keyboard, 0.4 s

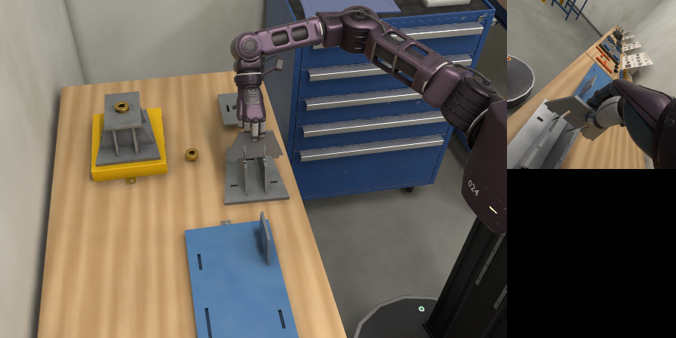R 20 863 966, -1 100 -3, 15 -3 -99, 1, tips 12 34 104, 19 47 105, 4 47 105, -9 35 47, -18 35 43. Base. Camera 1041, 1 71 70, 100 -2 0

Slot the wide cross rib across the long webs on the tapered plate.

> f5 x1
